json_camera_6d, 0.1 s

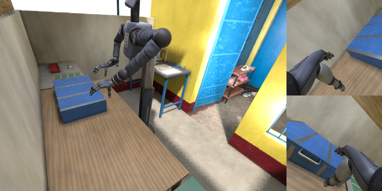R -452 -223 1467, -46 86 22, -70 -20 -68, 96, tips 15 -12 123, 21 106 124, 4 106 125, -13 107 122, -28 104 102. L -284 -7 940, -37 81 45, 92 25 31, 96, tips 15 12 123, 21 -105 124, 4 -106 126, -13 -107 122, -28 -104 102. Base. Camera 806, 7 -85 -52
{"right": {"position": [-0.452, -0.223, 1.467], "rotation": [0.545, 0.467, -0.696, -0.702, -0.199, -0.684], "gripper": 0.096, "thumb": [0.015, -0.012, 0.123], "index": [0.021, 0.106, 0.124], "middle": [0.004, 0.106, 0.125], "ring": [-0.013, 0.107, 0.122], "little": [-0.028, 0.104, 0.102]}, "left": {"position": [-0.284, -0.007, 0.940], "rotation": [-0.136, -0.526, 0.839, 0.917, 0.253, 0.307], "gripper": 0.096, "thumb": [0.015, 0.012, 0.123], "index": [0.021, -0.105, 0.124], "middle": [0.004, -0.106, 0.126], "ring": [-0.013, -0.107, 0.122], "little": [-0.028, -0.104, 0.102]}, "base": [0.000, 0.000, 0.000]}

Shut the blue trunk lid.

{"done": true}
